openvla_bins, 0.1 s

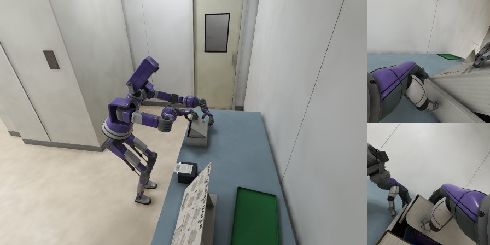R 84 -29 1624, 65 68 33, 75 -50 -45, 42, tips 15 19 124, 21 76 125, 4 77 125, -13 75 121. L 190 10 1707, -31 93 -20, -79 -14 60, 56, tips 15 -12 124, 21 -83 125, 4 -82 125, -13 -82 121. Base. Camera 995, -4 -84 -54

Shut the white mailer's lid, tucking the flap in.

127 129 129 128 130 124 68 129 131 128 128 124 128 128 125 128 128 128 128 128 128 128 128 128 128 147 128 128 128 128 128 128 128 128 128 128 128 128 128 128 128
